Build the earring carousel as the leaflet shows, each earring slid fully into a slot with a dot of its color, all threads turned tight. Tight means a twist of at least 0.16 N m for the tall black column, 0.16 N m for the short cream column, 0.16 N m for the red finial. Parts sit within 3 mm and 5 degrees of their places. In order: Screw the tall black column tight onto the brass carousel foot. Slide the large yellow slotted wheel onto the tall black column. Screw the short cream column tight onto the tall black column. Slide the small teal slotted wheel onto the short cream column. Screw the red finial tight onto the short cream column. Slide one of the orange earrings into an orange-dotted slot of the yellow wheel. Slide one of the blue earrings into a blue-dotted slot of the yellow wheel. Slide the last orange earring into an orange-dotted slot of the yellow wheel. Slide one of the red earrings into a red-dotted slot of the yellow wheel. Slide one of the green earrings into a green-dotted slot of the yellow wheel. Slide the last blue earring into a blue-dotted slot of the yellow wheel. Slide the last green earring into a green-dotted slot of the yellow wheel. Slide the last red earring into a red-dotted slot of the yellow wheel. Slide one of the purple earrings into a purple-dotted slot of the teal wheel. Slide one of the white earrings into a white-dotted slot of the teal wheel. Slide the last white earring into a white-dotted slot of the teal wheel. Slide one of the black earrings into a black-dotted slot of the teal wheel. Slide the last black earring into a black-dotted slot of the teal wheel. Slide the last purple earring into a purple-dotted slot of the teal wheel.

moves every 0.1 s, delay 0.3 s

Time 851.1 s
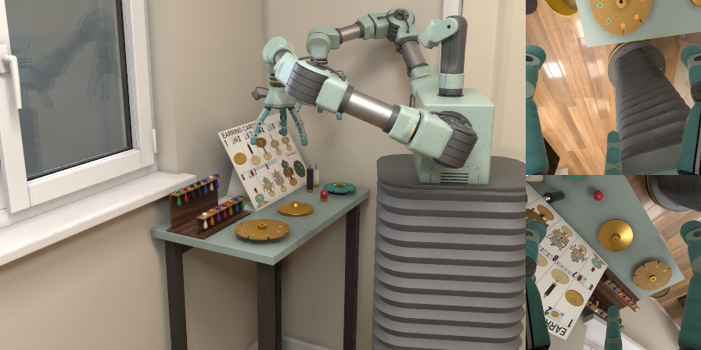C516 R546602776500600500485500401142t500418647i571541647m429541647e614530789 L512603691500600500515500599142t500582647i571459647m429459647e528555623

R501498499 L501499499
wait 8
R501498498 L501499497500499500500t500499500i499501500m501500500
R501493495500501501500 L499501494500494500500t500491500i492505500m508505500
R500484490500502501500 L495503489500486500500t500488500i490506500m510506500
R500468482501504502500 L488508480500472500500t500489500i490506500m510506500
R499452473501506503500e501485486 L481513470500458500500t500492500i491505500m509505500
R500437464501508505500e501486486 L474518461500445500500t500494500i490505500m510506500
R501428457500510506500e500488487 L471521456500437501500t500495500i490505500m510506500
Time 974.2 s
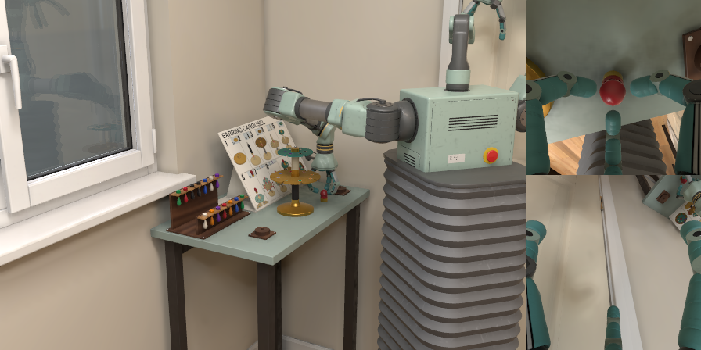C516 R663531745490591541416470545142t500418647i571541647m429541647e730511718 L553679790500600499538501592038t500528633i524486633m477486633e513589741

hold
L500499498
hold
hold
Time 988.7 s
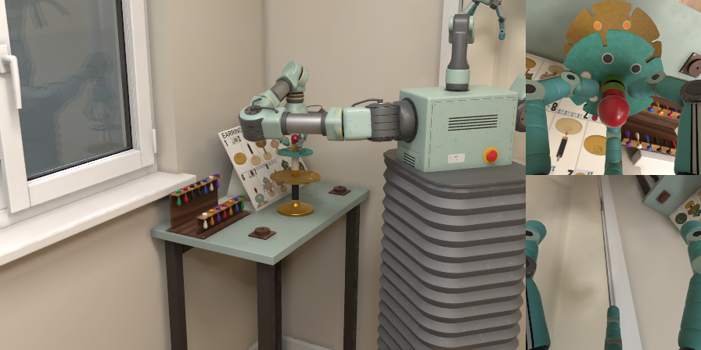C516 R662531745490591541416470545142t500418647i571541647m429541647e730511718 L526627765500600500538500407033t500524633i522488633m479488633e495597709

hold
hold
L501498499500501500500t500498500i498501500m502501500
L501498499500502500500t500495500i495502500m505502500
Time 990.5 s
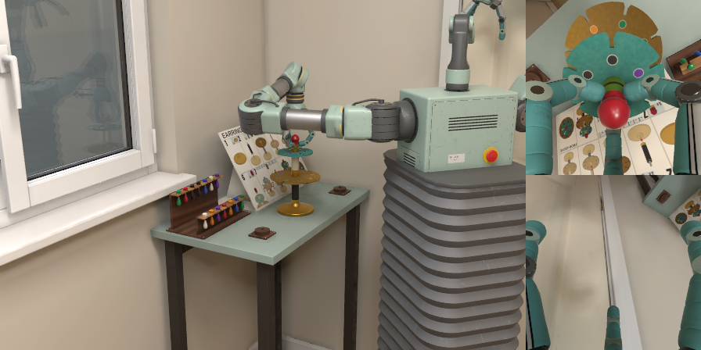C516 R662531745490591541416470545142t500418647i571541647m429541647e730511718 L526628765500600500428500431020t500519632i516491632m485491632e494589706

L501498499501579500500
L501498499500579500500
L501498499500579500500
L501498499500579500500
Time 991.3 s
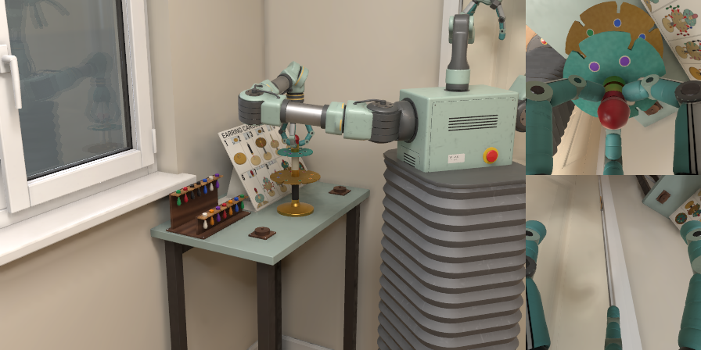C516 R662531745490591541416470545142t500418647i571541647m429541647e730511718 L526628765500600500443500582020t500519631i516491632m485491632e494582704

L501498499500579500500
L501498499500579500500
L501497499500579500500
L501498499500579500500
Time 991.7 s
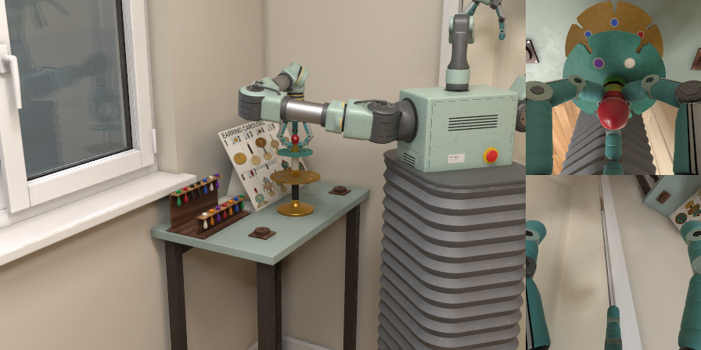C516 R662531745490591541416470545142t500418647i571541647m429541647e730511718 L526628765500600500525500597020t500519631i516491632m485491632e494579704

L501498499500579500500
L501498499500579500500i487510490
L501498499500579500500
L501498499500579500500
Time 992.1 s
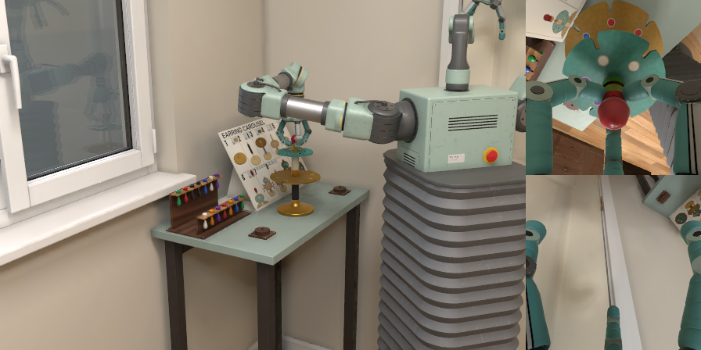C516 R662531745490591541416470545142t500418647i571541647m429541647e730511718 L525628765500600500590500544020t500519631i516491632m485491632e494576703

L501498499500579500500
L502498499500576500500
L501498499500559501500
L501498499500540501500
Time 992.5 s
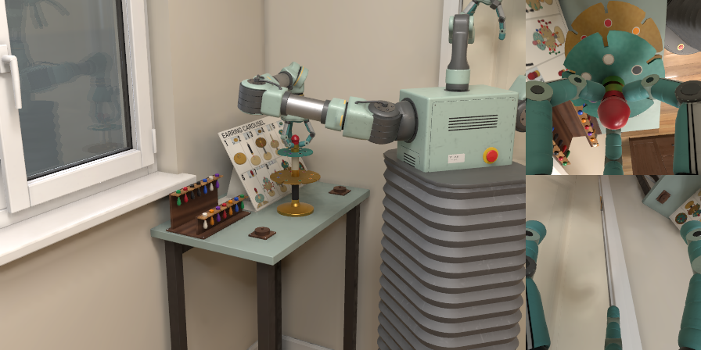C516 R662531745490591541416470545142t500418647i571541647m429541647e730511718 L526628765500600500592500461020t500519632i516491632m485491632e494574702

L501497499500525501500
L501498499500518500500
L501498499500515500500
L501498499500514500500
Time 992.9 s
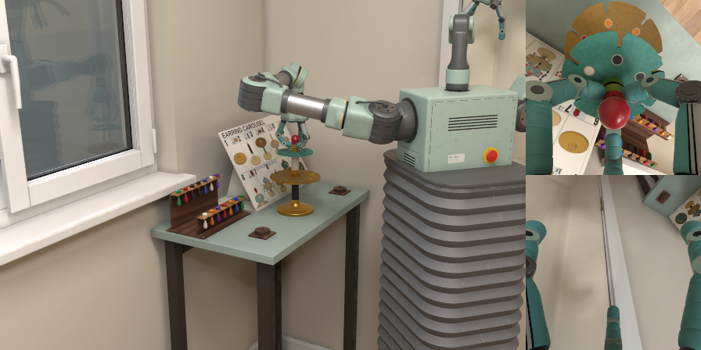C516 R662531745490591541416470545142t500418647i571541647m429541647e730511718 L526628765500600500551500414020t500519631i516491632m485491632e495573702

L501498499500514501500
L501498499500515501500
L501498499500515501500e502492501
L502498500500515500500e505479500
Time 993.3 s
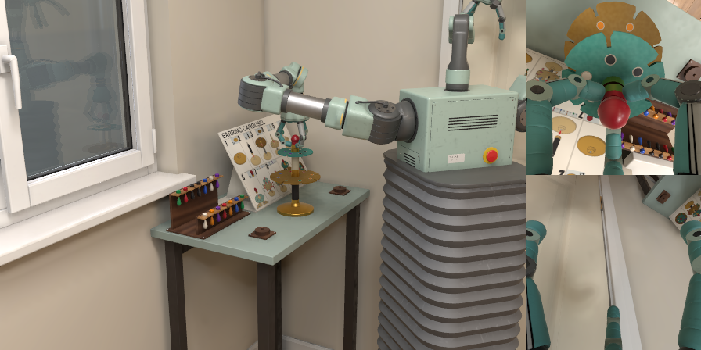C516 R662531745490591541416470545142t500418647i571541647m429541647e730511718 L526628765500600500536500407020t500519632i516491632m485491632e495572702

L501498499500513500500e508468498
hold
hold
hold
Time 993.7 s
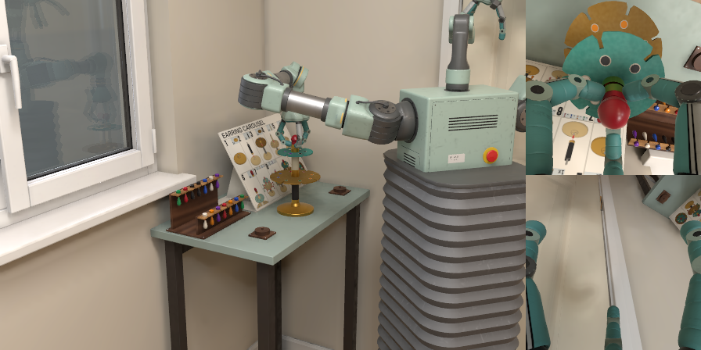C516 R662531745490591541416470545142t500418647i571541647m429541647e730511718 L526628765500600500520500402020t500519632i516491632m485491632e496568702

Li487510490m514509490
hold
Lt500491495i489509492m512508491
Lt500496498i495504497m505503497
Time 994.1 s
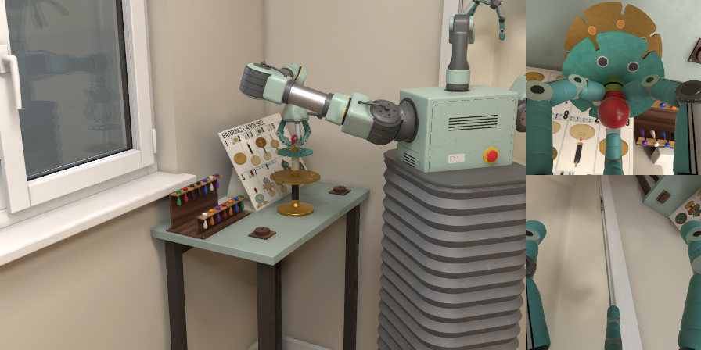C516 R662531745490591541416470545142t500418647i571541647m429541647e730511718 L526628765500600500515500401020t500519632i516491632m485491632e497564701

L501498499500498500500t500501500i500499500m500499500
L501498499500480500500t500502500i501499500m499499500
L502498499500457500500t500503500i502498500m498498500
L501498499500436500500t500504500i503498500m497498500
L502498498500425500500m497499499e499503501
L501499498500421500500t500501500i502499500
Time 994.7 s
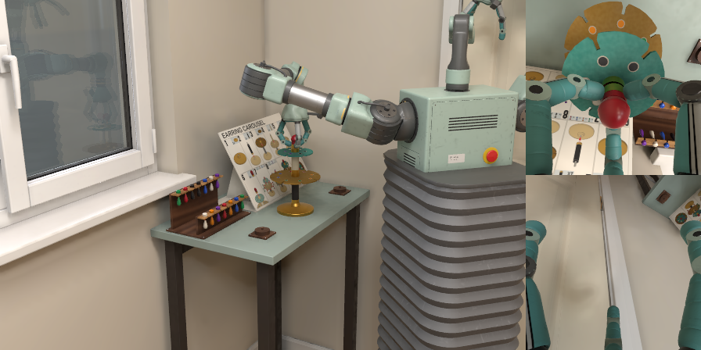C516 R662531745490591541416470545142t500418647i571541647m429541647e730511718 L526628765500600500524500403024t500521632i518490632m483490633e497564701

L501498499500419501500m498499500
L501499499500419501500t500500501i501499500
L501499499500419500500
L501499499500419500500
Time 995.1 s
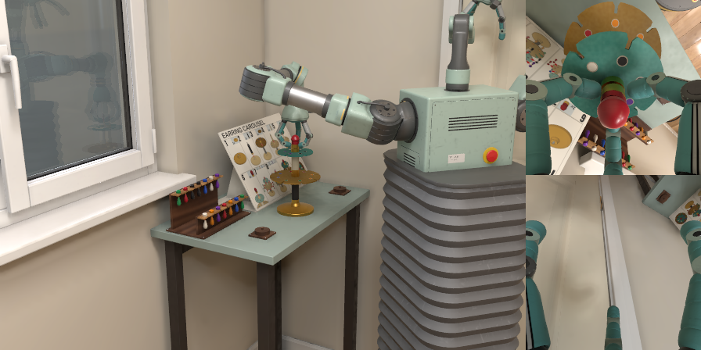C516 R662531745490591541416470545142t500418647i571541647m429541647e730511718 L526628765500600500586500448030t500524632i520489632m481489632e496566702

L501498499500419500500
L501498499500419500500m499500500
L501498499500419500500e499505501
L501499499500419500500
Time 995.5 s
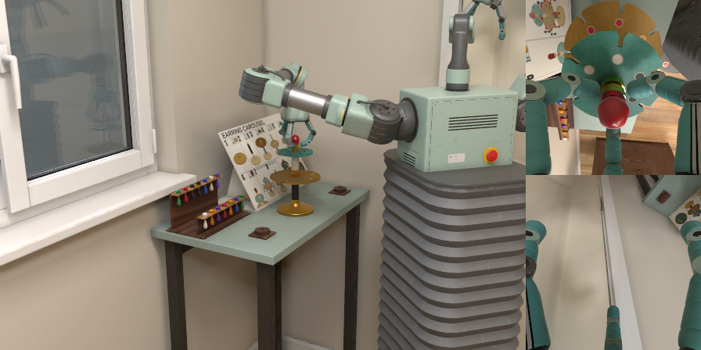C516 R662531745490591541416470545142t500418647i571541647m429541647e730511718 L526628765500600500594500534032t500524633i521488632m480488632e496568702

L501499499500419500500
L502499499500419501500
L502498499500419501500
L501498499500419500500
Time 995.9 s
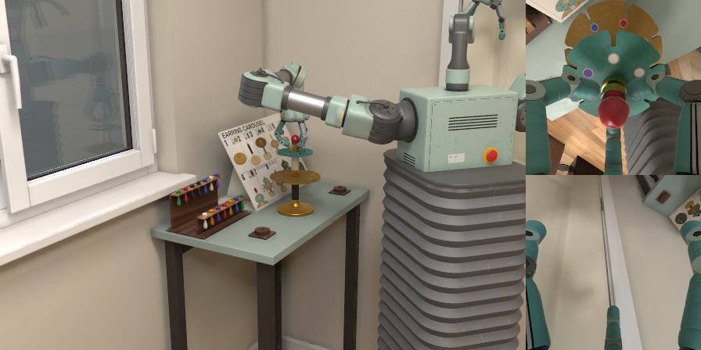C516 R662531745490591541416470545142t500418647i571541647m429541647e730511718 L526628765501600500534500594032t500524633i521488633m479488632e495570702

L501498499500419500500
L501499499500419500500e499506501
L501499499500419500500
L501499500500419500500
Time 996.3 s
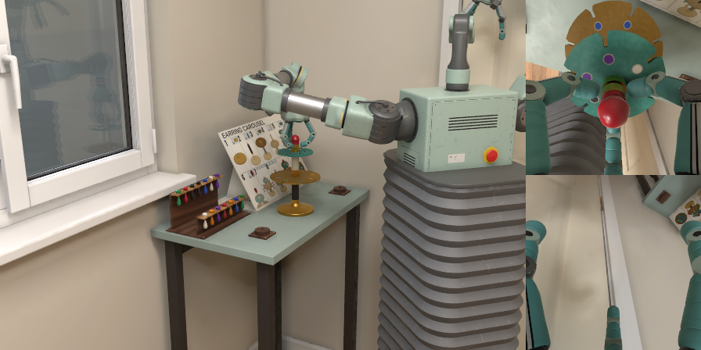C516 R662531745490591541416470545142t500418647i571541647m429541647e730511718 L526628765500600500449500586032t500524633i521488633m479488632e495573702

L501498500500419500500
L501498500500419500500
L501499499500420500500
L501499499500420500500
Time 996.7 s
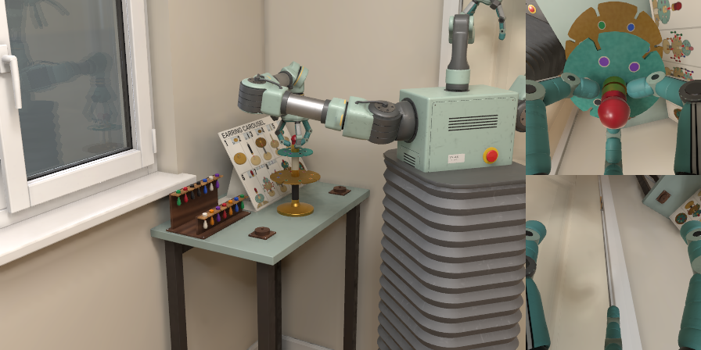C516 R662531745490591541416470545142t500418647i571541647m429541647e730511718 L526628765500600500401500515032t500524633i521488633m479488632e494575703

L501499499500420500500e499506501
L501498499500425500500
L502498499500431500500
L502498499500440500500e500512505
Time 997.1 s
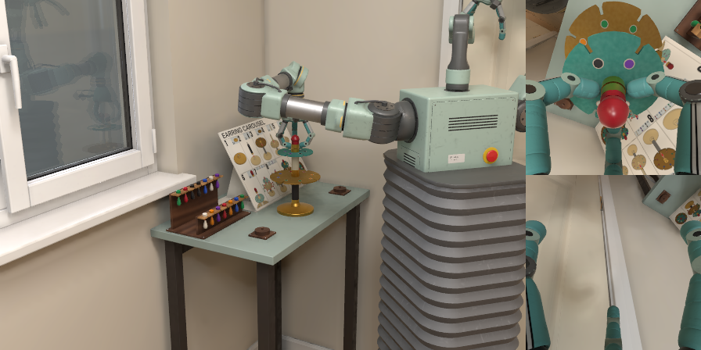C516 R662531745490591541416470545142t500418647i571541647m429541647e730511718 L526628765500600500425500434032t500524633i521488633m479488632e494578703

L502499499500452500500e500526509
L501499499500464500500e500538512
Re500500502 L501499499500473500500e502542513
L500499499500477500500
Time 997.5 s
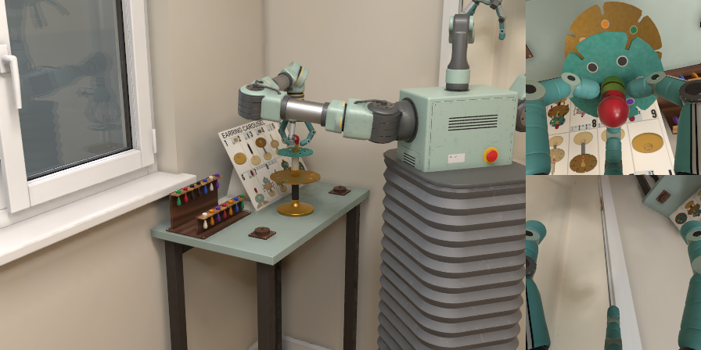C516 R662531745490591541416470545142t500418647i571541647m429541647e730511718 L526628765500600500490500401032t500524633i521488633m479488632e494581704

L501499499500478500500
L502498499500479500500
L502498499500479500500
L502499499500482500500
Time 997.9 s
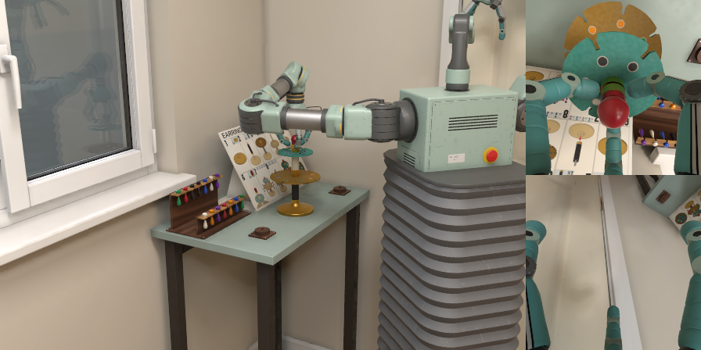C516 R662531745490591541416470545142t500418647i571541647m429541647e730511718 L526628765500600500522500402032t500524633i521488633m479488632e494593708

L502499499500488500500
L501499499
hold
hold
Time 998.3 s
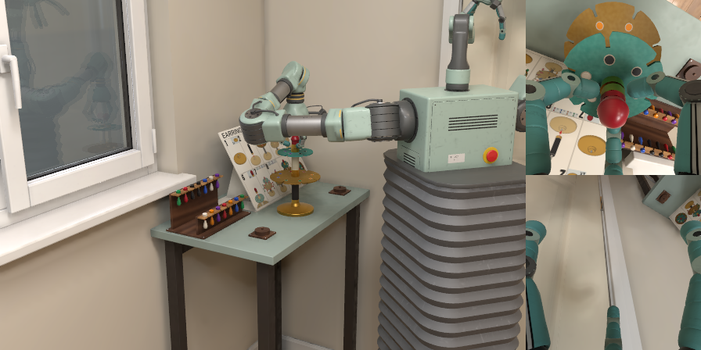C516 R662531745490591541416470545142t500418647i571541647m429541647e730511718 L526628765500600500543500410032t500524633i521488633m479488632e496599710

hold
L501499499500501500500t500495500i496503500m507503500
L501498499500502500500m509505500
L501498499500503500500t500495500m504502500
L501498499500505500500t500496500i496502500m499500500
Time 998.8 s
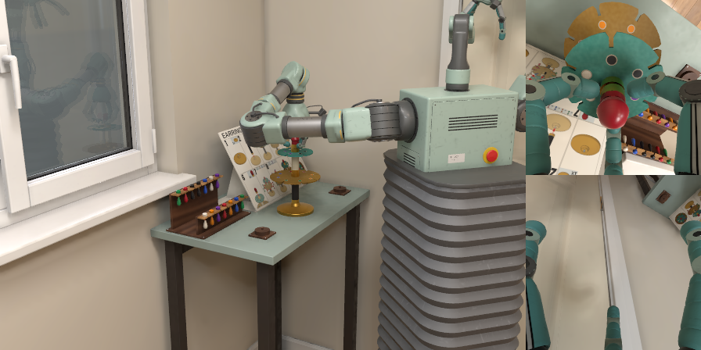C516 R662531745490591541416470545142t500418647i571541647m429541647e730511718 L526628765500600500545500411031t500523633i520488633m479488633e496600710

L501499499500510500500t500499498i497502498m504502497
L501499499500518501500t500495496i491505494m511506493e498491497
L501499499500536501500t500493494i489507492m514508491
L501498499501555500500m512507492
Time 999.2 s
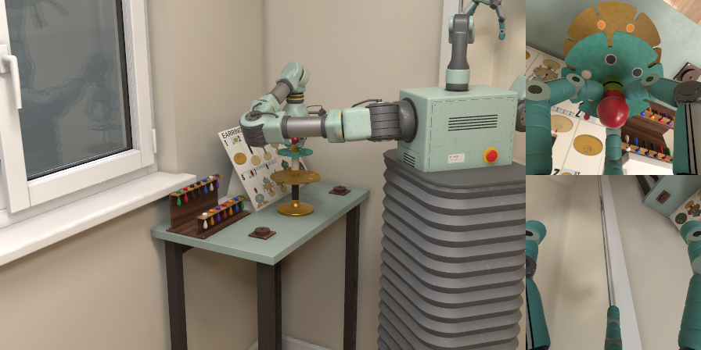C516 R662531745490591541416470545142t500418647i571541647m429541647e730511718 L526628765500600500541500409023t500519633i517490633m482490633e496599710

Re500500501 L502497499500569500500t500494496m511506493e496477492
L502497499500576499500
L502497499500578500500
L501498499500579500500t500492495i489507492m513506491
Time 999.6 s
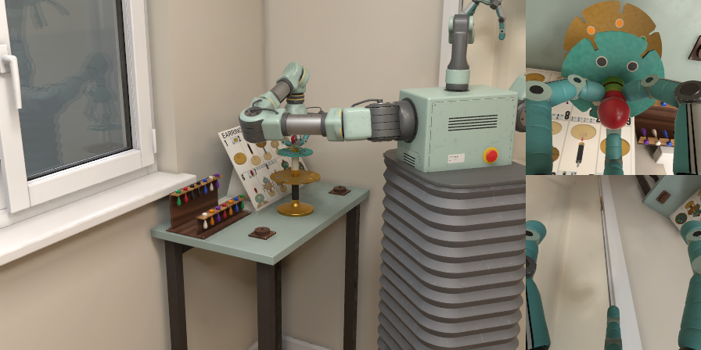C516 R662531745490591541416470545142t500418647i571541647m429541647e730511718 L526628765500600500493500400020t500519632i516491632m484491632e495595708

L501498499500579500500t500491494i488508491m515507490
L501498499500579500500t500490494i486509490m516508489
L501497499500578500500
L501497499500579500500
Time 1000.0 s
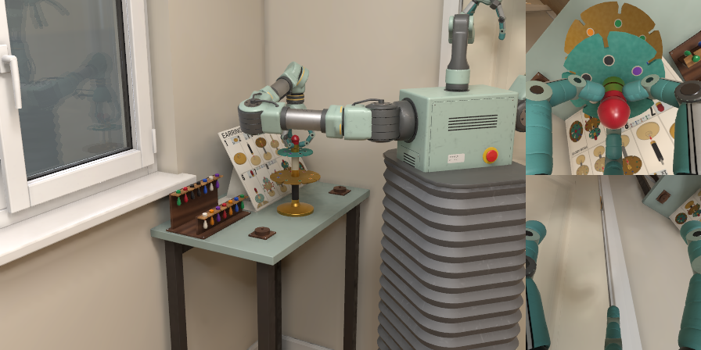C516 R662531745490591541416470545142t500418647i571541647m429541647e730511718 L526628765500600500420500440020t500519632i516491632m484491632e494589706

L501497499500579500500
L501498499500579500500
L501498499500579500500
L501498499500579500500
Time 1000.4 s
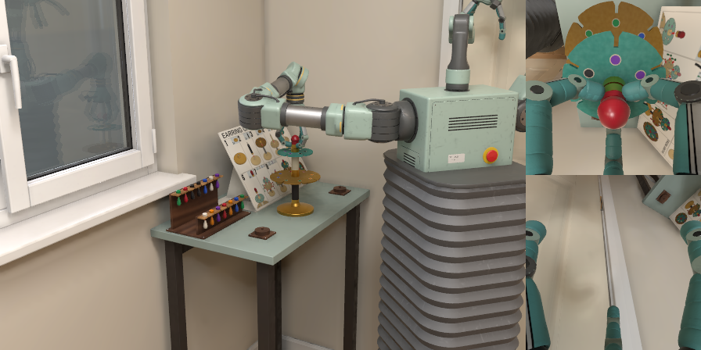C516 R662531745490591541416470545142t500418647i571541647m429541647e730511718 L526628765500600500402500521020t500519632i516491632m484491632e494585705

L501498499501579500500
L501498499501579500500
L501498499501579500500
L501498499500579500500
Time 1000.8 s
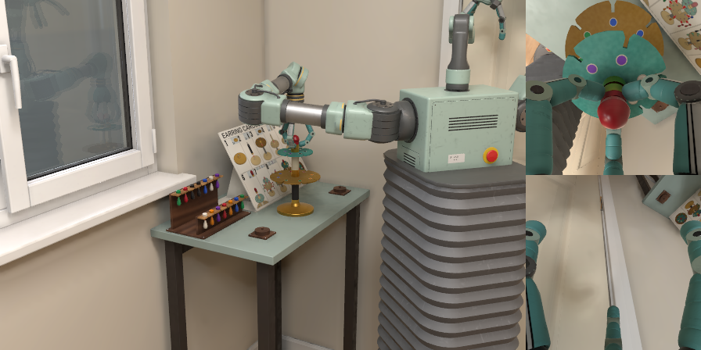C516 R662531745490591541416470545142t500418647i571541647m429541647e730511718 L526628765500600499452501588020t500519632i516491632m484492632e494582704

L501498500500579500500
L501498500500579500500
L501498500501579500500
L501498499501579500500
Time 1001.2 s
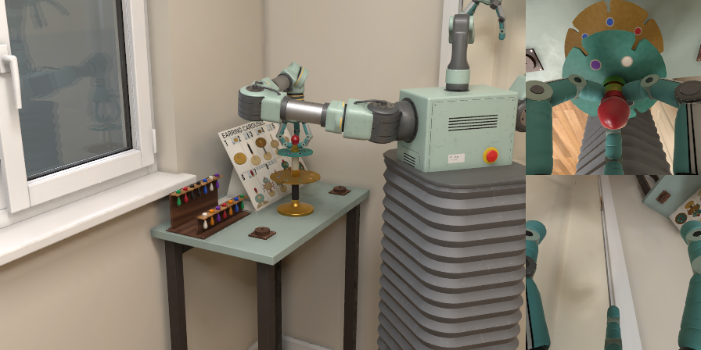C516 R662531745490591541416470545142t500418647i571541647m429541647e730511718 L526628765500600499535501594020t500519632i516491632m484492632e494579704

L502498499501579500500
L502498499500579500500
L502498499500579500500
L502498499500579500500
